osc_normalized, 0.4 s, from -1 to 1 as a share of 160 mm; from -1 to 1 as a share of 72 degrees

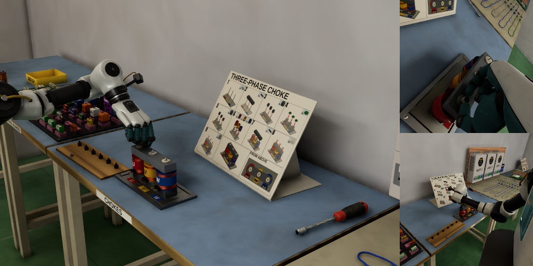R 407 -566 102, -1 0 -100, -14 -99 1, 4, tips 17 33 106, 18 61 108, 7 44 73, -10 40 63, -21 38 57. Base. Camera -654 -1461 663, 78 51 -35, 54 -84 -1

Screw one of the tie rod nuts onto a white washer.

[0.011, -0.011, 0.002, 0.009, -0.004, 0.626, 0.92, 0.006, -0.004, 0.001, 0.000, 0.000, 0.000, 0.000, 0.000, 0.000, 0.000, 0.000, 0.006, -0.003, 0.007, 0.006, 0.000, 0.000, 0.000]
